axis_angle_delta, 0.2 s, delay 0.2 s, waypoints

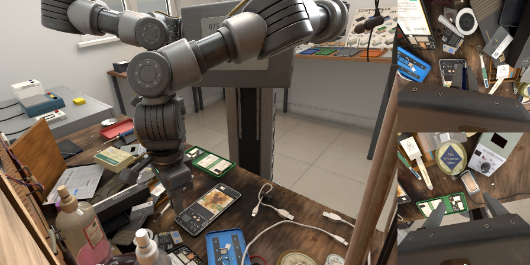R 370 -139 91, 0 0 -100, -41 -91 0, 88. L 588 -19 44, 1 0 -100, -60 -80 0, 8. Base. Camera 912 215 425, -80 -39 -47, -38 92 -11

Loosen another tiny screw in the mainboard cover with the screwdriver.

right position: 0.1 0.0 0.1; rotation: 0.09 0.15 0.98 0.8
left position: 0.0 0.0 -0.4; rotation: 0.00 0.01 1.00 50.0; gripper: 0.0
base: 0.0 0.0 0.0
